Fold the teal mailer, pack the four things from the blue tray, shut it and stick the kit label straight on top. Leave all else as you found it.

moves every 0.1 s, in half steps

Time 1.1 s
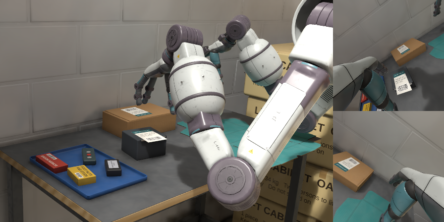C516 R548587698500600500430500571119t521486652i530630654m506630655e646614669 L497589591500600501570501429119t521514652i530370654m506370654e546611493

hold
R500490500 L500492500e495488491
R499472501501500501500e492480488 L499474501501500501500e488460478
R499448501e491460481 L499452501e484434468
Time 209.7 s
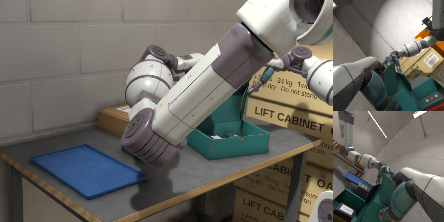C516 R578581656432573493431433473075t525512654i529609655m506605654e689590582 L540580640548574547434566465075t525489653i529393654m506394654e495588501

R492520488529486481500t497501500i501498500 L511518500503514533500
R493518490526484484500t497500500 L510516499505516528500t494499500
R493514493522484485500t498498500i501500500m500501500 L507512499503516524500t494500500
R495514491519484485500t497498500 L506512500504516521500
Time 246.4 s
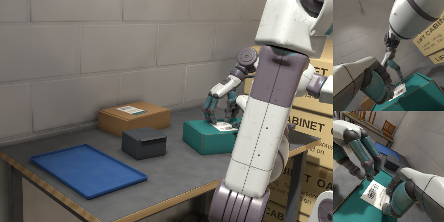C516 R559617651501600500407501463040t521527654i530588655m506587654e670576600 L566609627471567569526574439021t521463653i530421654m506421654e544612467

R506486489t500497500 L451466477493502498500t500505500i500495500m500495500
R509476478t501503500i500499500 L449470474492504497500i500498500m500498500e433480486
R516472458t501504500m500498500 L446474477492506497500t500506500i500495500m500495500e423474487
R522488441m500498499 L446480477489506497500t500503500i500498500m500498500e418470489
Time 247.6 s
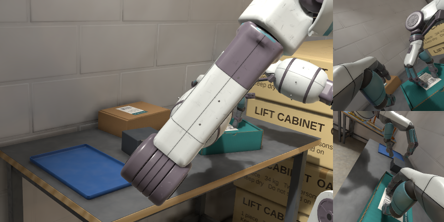C516 R564617637502600501407502463038t521529654i529587655m506587654e680582594 L533593612484583554522557420048t521476653i530408655m506408654e496588460

L443484480487506495500t500505501i500495500m500495500e417424487
Ri501500500 L455488484489506497500t500507501i500493500m500493500e432436489
L476492492t501510500i499490500m500490500e463464496
Ri500501500 Lt501511500i499489500m500489500
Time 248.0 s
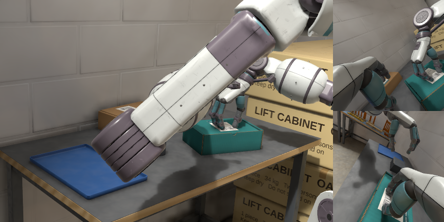C516 R564617637501600501407501464037t521528654i530586654m506586654e680582594 L524591609488587549520550416063t521484654i530400655m505400655e483576458

Lt500512500i500489500m500489500
Rt500501499m500502501 Lt500512500i500489500m500489500
Lt500511500i500490500m500489500
Li500493500
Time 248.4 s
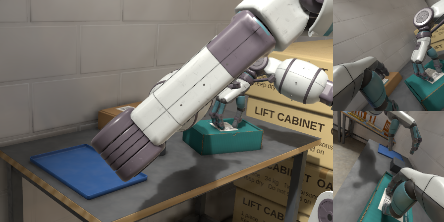C516 R564617637501600501407501464037t521529653i530586654m506586654e680582594 L524591609488587549520550416091t521498653i530386655m505386655e483576458

Ri501501500
hold
Ri501502500
Rm499503502
Ri500502501
R503508500
R501494501
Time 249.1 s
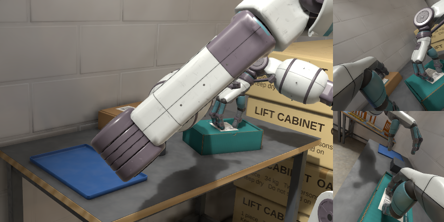C516 R564617637501600501407501464037t521529653i530587655m505587654e681583593 L524591609488587549520550416099t521502653i530382655m505382655e483576458

R504474502t500497500i500504500m500506501
R513446505503504503500
R529426508505510509500i499500500m501501499
R552434512508514514500t500496501i500502500m501501499
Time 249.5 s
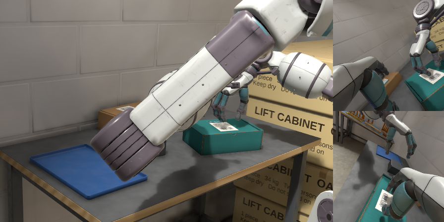C516 R567608638499600503406500466044t521527653i530590655m505592655e684581595 L524591609488586549520550416099t521502653i530382655m505382655e483576458

R572452518511518520500i500501500m500500499
R580466521511522523500t500494501i500505500m500504500 L501502499
R580472521512522524500t500499500i500501500m500501500
R579474520512522524500t500497500i500504500m500504500
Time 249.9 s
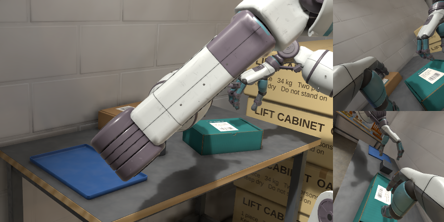C516 R581599642485598512403487480051t521522654i530593655m506594655e703583587 L525591609488586549520550416099t521502653i530382655m505382655e483576458

R579476520512522524500t500500499i500501500m500501500
R579478520512522524500t500496500i500504500m500504500
R574480518511520523500t500493500i500506500m500506500
R549488512508514514500t500490500i500509500m500509500
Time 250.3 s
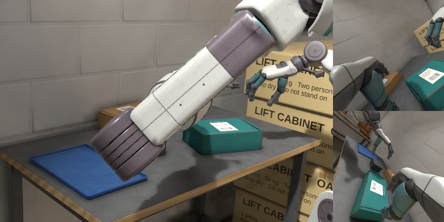C516 R596593647471593523404472493058t521519653i530597655m506598655e720585574 L524591609489586549520550416099t521502653i530382655m505382655e483576458

Rt500489500i500511500m500510500
Rt500489500i500511500m500511500
Rt500489500i500511500m500511500
Rt500489500i500510500m500511500
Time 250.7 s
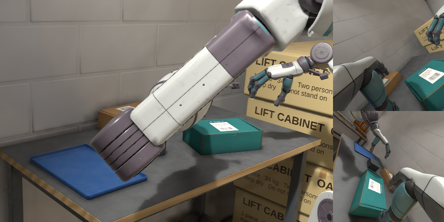C516 R598592647470592526405470495084t521506653i530611655m506611655e723585571 L524591609488587549520550416099t521502653i530382655m505382655e483576458

Ri500507500
R501502499
R501504499
R500504500
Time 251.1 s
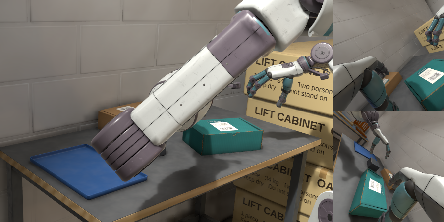C516 R599593647470592526405470495099t521498653i530617655m506618655e723585571 L524591609488587549520550416099t521502653i530382655m505382655e483576458

hold
hold
hold
hold
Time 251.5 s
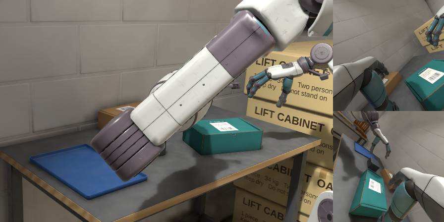C516 R599593647470592526405470495099t521498653i530617655m506618655e723585571 L524591609488587549520550416099t521502653i530382655m505382655e483576458

hold
hold
hold
hold
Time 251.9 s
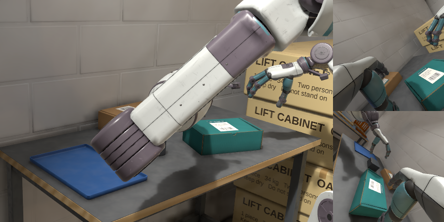C516 R599593647470592526405470495099t521498653i530617655m506618655e723585571 L524591609488587549520550416099t521502653i530382655m505382655e483576458

done
